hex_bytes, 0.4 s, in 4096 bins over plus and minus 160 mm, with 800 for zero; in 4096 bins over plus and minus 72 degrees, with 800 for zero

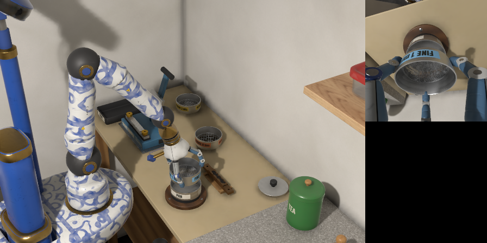R 1 1216 1484, 28 95 9, 20 -15 97, 104, tips 0 -61 147, 52 29 146, -52 30 147. Base. Camera 1333, 0 56 83, 100 1 0

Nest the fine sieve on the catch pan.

8487D59448188047FB5E6800800800800800800800800800800800800
